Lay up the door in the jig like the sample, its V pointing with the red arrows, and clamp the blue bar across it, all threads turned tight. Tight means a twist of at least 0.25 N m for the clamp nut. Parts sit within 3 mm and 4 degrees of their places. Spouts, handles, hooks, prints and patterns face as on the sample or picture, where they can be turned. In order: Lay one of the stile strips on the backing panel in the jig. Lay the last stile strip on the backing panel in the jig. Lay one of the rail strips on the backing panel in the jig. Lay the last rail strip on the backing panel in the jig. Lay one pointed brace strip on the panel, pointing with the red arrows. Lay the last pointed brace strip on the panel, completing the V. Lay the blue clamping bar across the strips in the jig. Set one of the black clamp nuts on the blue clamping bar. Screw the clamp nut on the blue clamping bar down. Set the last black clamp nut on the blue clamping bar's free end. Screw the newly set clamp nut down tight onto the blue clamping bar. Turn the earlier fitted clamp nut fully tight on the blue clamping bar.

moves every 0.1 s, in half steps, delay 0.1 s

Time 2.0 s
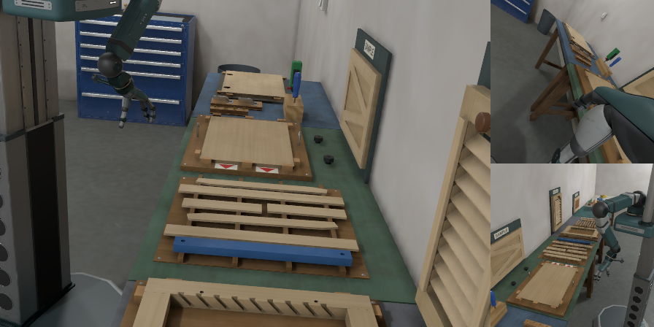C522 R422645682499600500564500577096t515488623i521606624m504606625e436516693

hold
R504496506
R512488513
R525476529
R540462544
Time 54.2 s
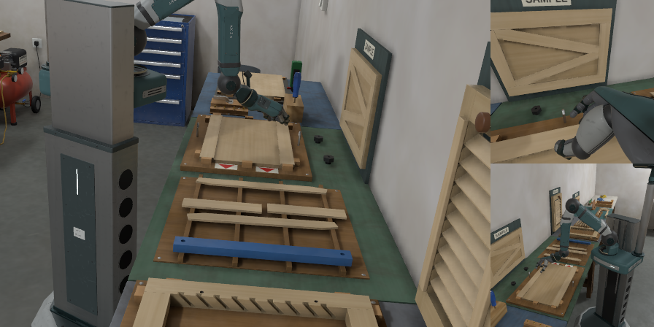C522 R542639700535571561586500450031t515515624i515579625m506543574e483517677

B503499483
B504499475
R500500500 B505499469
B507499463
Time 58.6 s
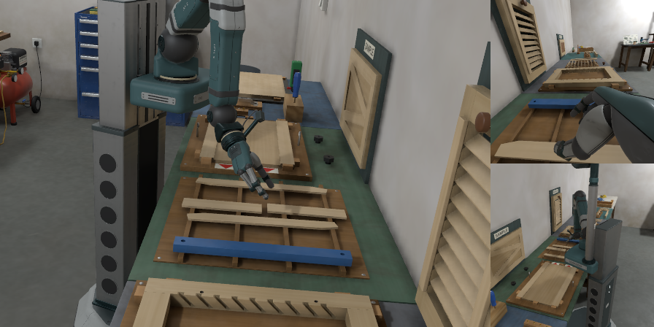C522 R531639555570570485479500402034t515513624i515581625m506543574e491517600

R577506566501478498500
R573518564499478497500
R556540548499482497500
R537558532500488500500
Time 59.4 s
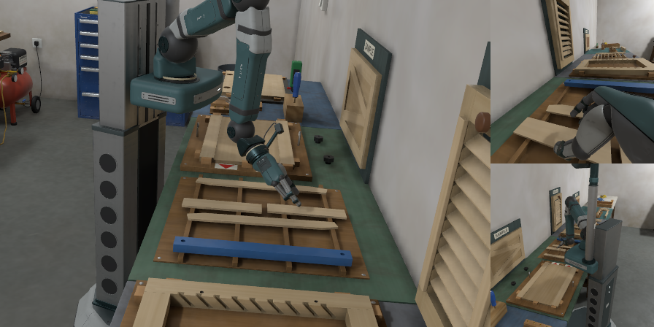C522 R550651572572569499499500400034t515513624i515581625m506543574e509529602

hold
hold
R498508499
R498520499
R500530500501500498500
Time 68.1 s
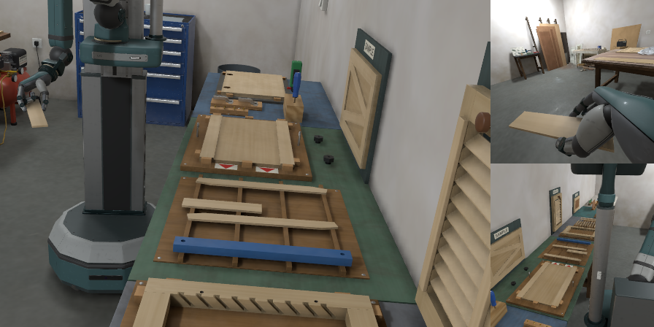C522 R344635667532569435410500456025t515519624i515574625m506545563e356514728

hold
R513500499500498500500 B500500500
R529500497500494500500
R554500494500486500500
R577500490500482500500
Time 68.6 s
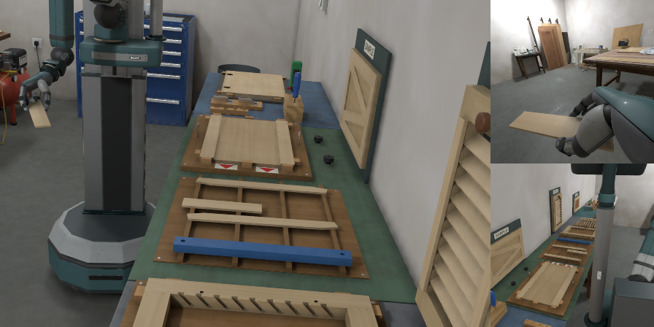C522 R347635667534569436411500454025t515519624i515574625m506545563e357514727

R593498488500478500500
R601498489500476500500
R606500489500474500500
R606500489498474499500
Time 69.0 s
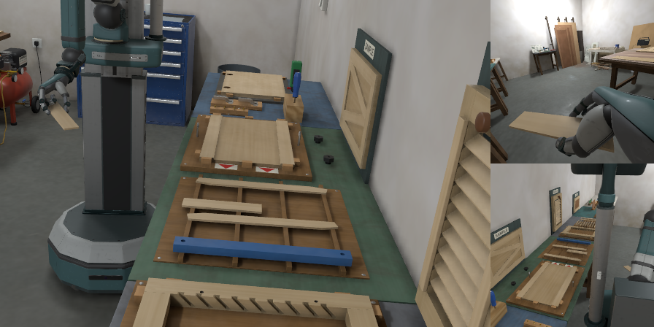C522 R366635665543569442420500440025t515519624i515574625m506545563e367513725

R604500488498476499500
R604500488500476500500
R607498487500476500500
R608498490500476500500
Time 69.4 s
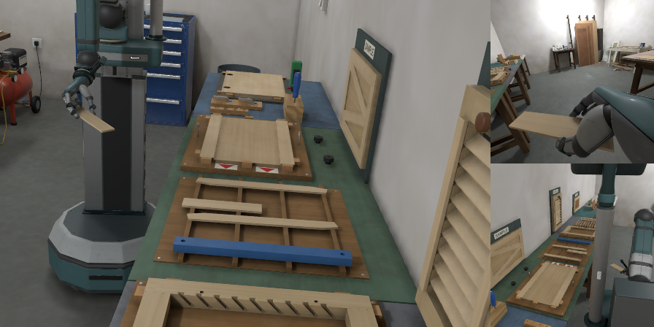C522 R388635663553569451432500427025t515519624i515574625m506545563e378514724

R606500489500476500500
R606500489500478500500
R606500489501478498500
R606498489501478498500
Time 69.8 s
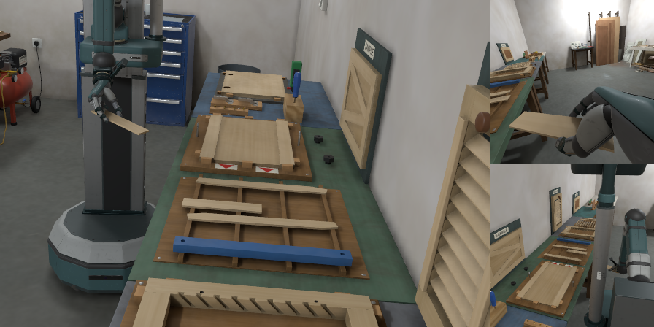C522 R411635660561569461446500416025t515519624i515574625m506545563e389515724

R606498489500478500500
R605500491500480500500t500512498
R605500491498480499500
R605498491498482499500
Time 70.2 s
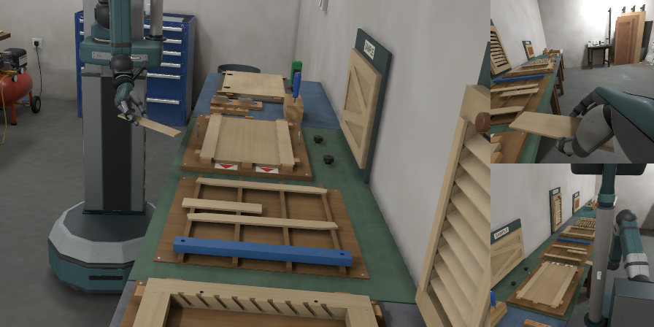C522 R434635658566569471460500408025t515519624i515574625m506545563e399517725

R603498490500482500500
R603500490500484500500
R604500488501484498500
R603500490500484500500
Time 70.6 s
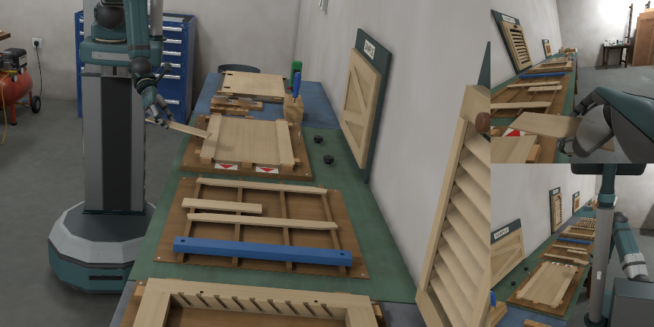C522 R457635656569569480473500404025t514519624i515574625m506545563e409521726

R603498490500484500500
R603498490498486499500
R603498490499486497500
R601500489500488500500
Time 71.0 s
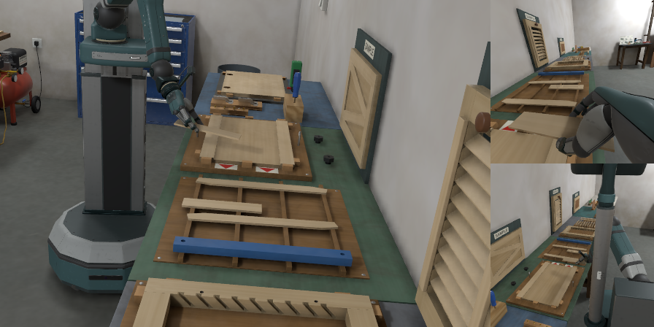C522 R480635654571569489485500401025t514519624i515574625m506545563e418526727

R601504489500488500500
R596514491500488500500
R574538493498492499500
R548558493499496497500
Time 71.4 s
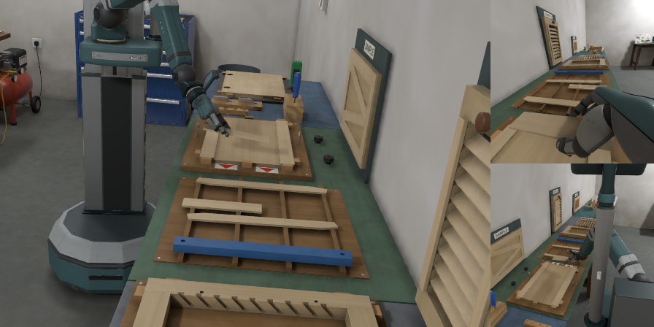C522 R502637652572569496494500400025t514519624i515574625m506545563e427536727

R523554496501498498500
R505538498
R498518499
hold
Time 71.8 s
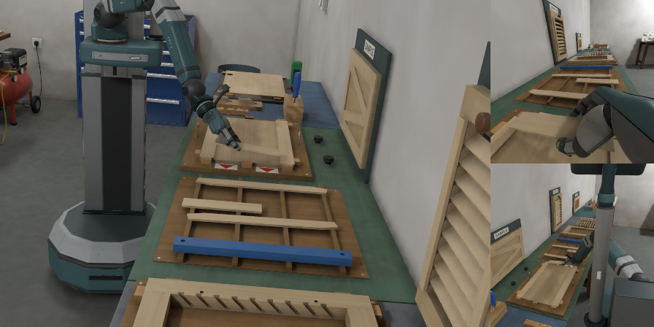C522 R509647652572569497496500400025t514519624i515574625m506545563e431547725

hold
hold
hold
R498510499
R498520499
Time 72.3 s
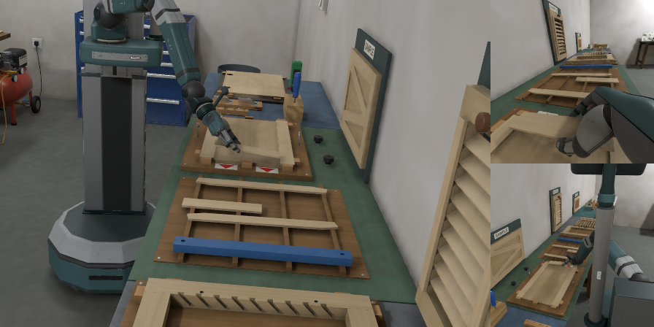C522 R509648651572569497496500400025t514519624i515574625m506545563e431547725

R498526499
R498526499
R500522500
R503518499
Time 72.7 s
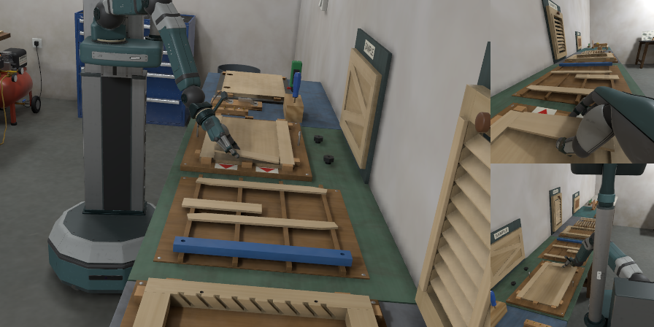C522 R508653651572569497496500400025t514519624i515574625m506545563e432552724

R505508498
R505502498
hold
hold
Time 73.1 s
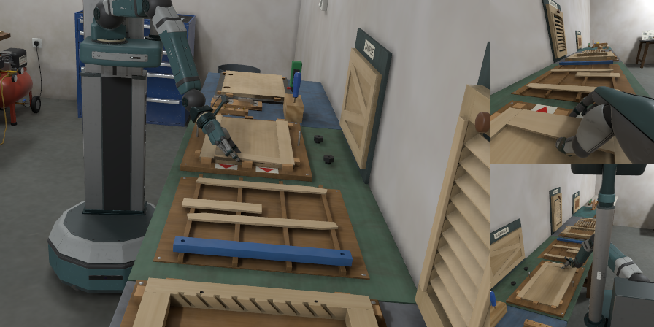C522 R509655651572569497496500400025t515519624i515574625m506545563e432554724

hold
R500502500t501506499i501494499
Rt500499500i500499500
Rt500498500i500502500
Rt500496500i500503500
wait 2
